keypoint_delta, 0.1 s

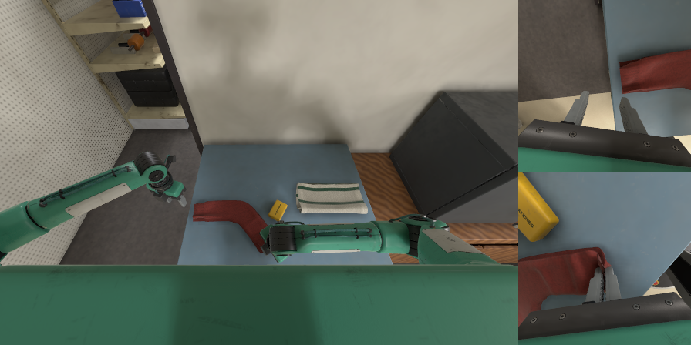R 40 735 191, -12 98 18, 55 22 -80, 5. L -311 646 329, 0 100 -1, 96 -1 -29, 51. Base. Head 0 54. Camera 1570, 0 81 58, 100 0 0

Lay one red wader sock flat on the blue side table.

R496491504507503493502500500 L500500500 B500500500
